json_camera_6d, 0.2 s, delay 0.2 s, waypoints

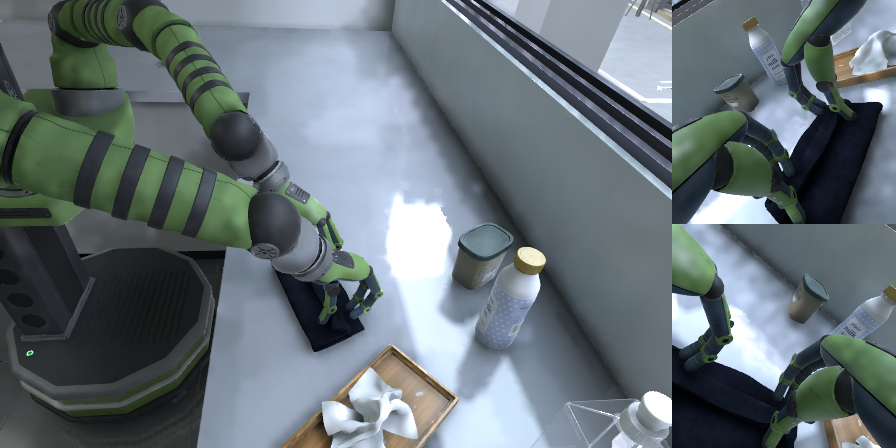R 3 144 693, -6 76 64, 93 -19 30, 35, tips 15 16 147, 23 66 144, 7 67 144. L -58 63 783, -1 80 60, -98 -13 15, 34, tips 15 -18 147, 23 -66 144, 6 -66 144. Camera 587, 6 -77 -64
{"right": {"position": [0.003, 0.144, 0.693], "rotation": [-0.352, -0.617, 0.704, 0.934, -0.187, 0.304], "gripper": 0.035, "thumb": [0.015, 0.016, 0.147], "index": [0.023, 0.066, 0.144], "middle": [0.007, 0.067, 0.144]}, "left": {"position": [-0.058, 0.063, 0.783], "rotation": [-0.196, 0.591, -0.782, -0.981, -0.125, 0.152], "gripper": 0.034, "thumb": [0.015, -0.018, 0.147], "index": [0.023, -0.066, 0.144], "middle": [0.006, -0.066, 0.144]}}

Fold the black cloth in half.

{"right": {"position": [0.012, 0.132, 0.688], "rotation": [-0.353, -0.617, 0.704, 0.934, -0.187, 0.304], "gripper": 0.035, "thumb": [0.015, 0.015, 0.146], "index": [0.023, 0.066, 0.144], "middle": [0.007, 0.066, 0.143]}, "left": {"position": [-0.048, 0.049, 0.780], "rotation": [-0.198, 0.594, -0.780, -0.980, -0.123, 0.155], "gripper": 0.034, "thumb": [0.015, -0.016, 0.146], "index": [0.023, -0.066, 0.144], "middle": [0.006, -0.066, 0.144]}}
